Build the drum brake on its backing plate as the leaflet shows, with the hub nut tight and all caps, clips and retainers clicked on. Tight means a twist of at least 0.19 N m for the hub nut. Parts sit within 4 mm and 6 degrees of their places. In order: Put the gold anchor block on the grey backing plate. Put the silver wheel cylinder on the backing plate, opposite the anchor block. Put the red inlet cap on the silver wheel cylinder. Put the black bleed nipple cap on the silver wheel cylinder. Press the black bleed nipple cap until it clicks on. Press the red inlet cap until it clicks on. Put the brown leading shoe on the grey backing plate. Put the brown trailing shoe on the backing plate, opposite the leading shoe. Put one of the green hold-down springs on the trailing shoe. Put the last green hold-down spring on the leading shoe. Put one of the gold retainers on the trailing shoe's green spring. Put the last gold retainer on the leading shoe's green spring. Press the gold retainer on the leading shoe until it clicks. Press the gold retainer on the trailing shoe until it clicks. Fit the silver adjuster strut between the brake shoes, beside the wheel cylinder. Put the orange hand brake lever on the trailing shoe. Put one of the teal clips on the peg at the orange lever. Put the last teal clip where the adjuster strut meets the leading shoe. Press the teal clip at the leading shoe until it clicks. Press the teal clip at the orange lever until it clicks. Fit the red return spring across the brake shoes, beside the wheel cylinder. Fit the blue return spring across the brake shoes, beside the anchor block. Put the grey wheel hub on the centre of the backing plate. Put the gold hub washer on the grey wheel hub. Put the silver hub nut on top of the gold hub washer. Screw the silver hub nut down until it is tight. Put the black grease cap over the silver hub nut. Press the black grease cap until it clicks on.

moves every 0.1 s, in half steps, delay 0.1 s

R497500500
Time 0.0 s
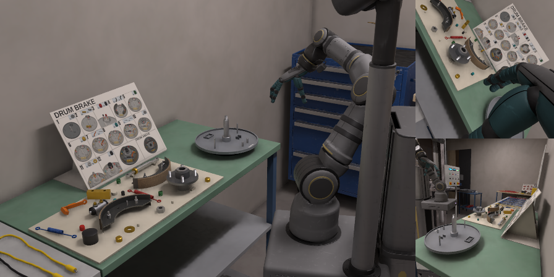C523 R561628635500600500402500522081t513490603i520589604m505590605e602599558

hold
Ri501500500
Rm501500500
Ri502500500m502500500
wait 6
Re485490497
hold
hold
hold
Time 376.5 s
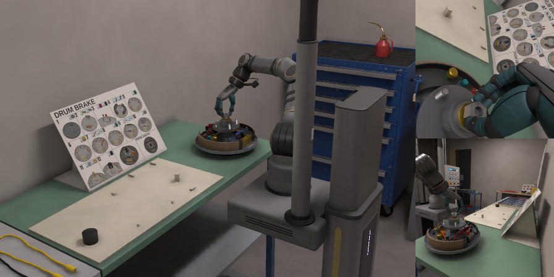C523 R513669723500600500407500464019t513522605i520554606m505554606e574620668

R500500500500644500500t500514496
R502500499500652500500t501516495i499493498m500492497
R502502499500654500500t501518495i499492498
R502502499500648500500
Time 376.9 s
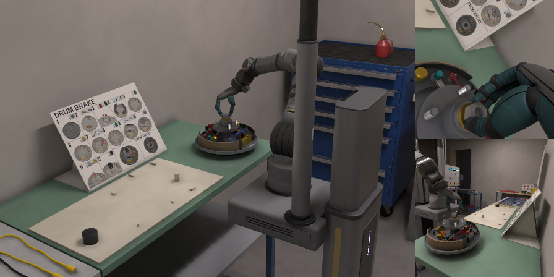C523 R513669723501600500406501535018t512522605i520553605m506554606e577605654

R502502499500638500500t502517495m499491496
R502500499500628500500t503516495m499490496
R502500499503622500500
R502498499503620500500
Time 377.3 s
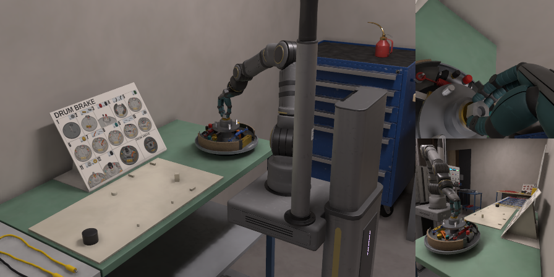C523 R513670723501600498452502588017t512525604i521552606m505555606e562593639

R502498499502626499500
R503498500502638499500t501513496i498492497m500488496
R503498500502648496500e445526547
R503498500504654495500
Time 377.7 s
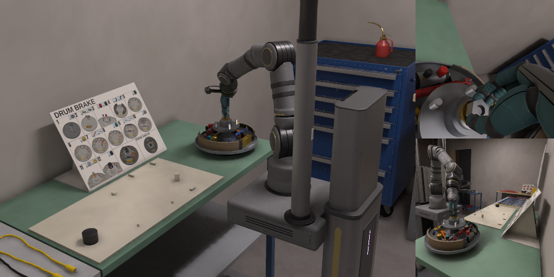C523 R513669723498600497515503599017t514526604i521554606m505556606e552592636

R502498499502656493500
R500498497502656493500
R502498496501656494500
R501498494499656496500
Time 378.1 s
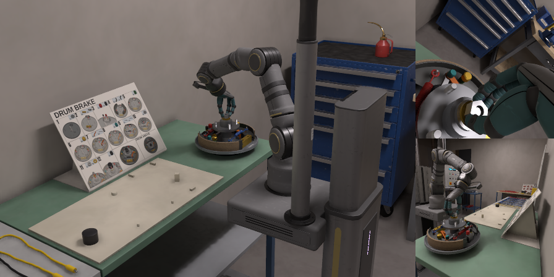C523 R513669724498600500581502558017t515524604i521553605m505554606e543598646

R501498494499644496500
R498498494498628497500
R499498496498612497500
R498498494499582498500
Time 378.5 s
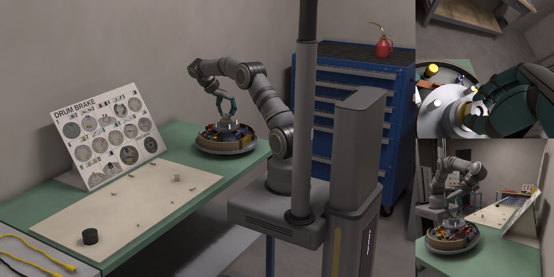C523 R513669724499600500599501487017t515524604i521553605m505554606e532613659

Rt498515495
hold
R498498494500508500500
hold
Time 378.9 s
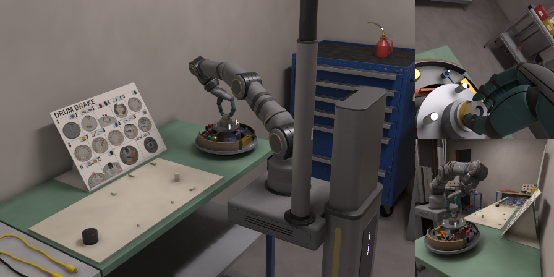C523 R513669724500600500592500460017t515524604i521553605m505554606e529624665

Rt497515495
hold
Rt497513496i498494498m500492497
Rt499505499i499497499m500497499
Rt500499500i500501500m500501500
Rt500499500i500501500
